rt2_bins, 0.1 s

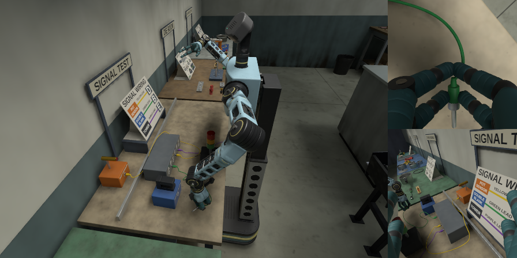R 398 -366 543, 37 91 -16, 89 -40 -21, 112, tips 19 -66 131, 19 66 131, -19 66 131, -19 -66 131. L 188 474 79, -12 -11 -99, -72 70 0, 0, tips 19 6 130, 19 -4 130, -19 -10 131, -19 14 131. Base. Camera 99 1082 973, 15 -79 -59, -98 -17 -3

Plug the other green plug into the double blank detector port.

0 128 128 128 128 128 128 0 128 128 128 128 128 128 128 128 128 128 128 128 130 125 128 128 128 113 255 128 128 128 128 128 128 128 128 128 128 128 128 128 128 128
